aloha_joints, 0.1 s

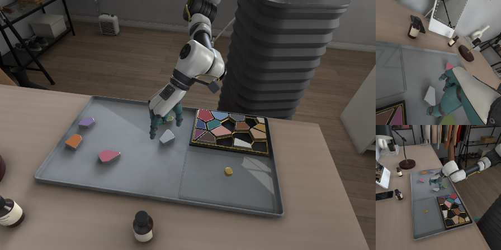R joints -6 28 92 -7 -69 68, 379 -480 57, 0 0 -100, 52 -86 0, 52, tips 15 1 125, 14 94 126, 6 43 74, -10 40 66, -21 39 59. Torso joints 429. Base. Camera 860 -500 544, -71 12 -70, 12 99 5
[-0.108, 0.484, 1.611, -0.119, -1.201, 1.184, 0.55, 0.015, 0.001, 0.125, 0.014, 0.094, 0.126, 0.006, 0.043, 0.074, -0.010, 0.040, 0.066, -0.021, 0.039, 0.059, 0.429, 0.000, 0.000, 0.000]

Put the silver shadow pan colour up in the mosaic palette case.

[-0.108, 0.484, 1.611, -0.119, -1.201, 1.184, 0.74, 0.015, -0.012, 0.123, 0.015, 0.105, 0.124, 0.006, 0.043, 0.074, -0.010, 0.040, 0.066, -0.022, 0.040, 0.059, 0.429, 0.000, 0.000, 0.000]
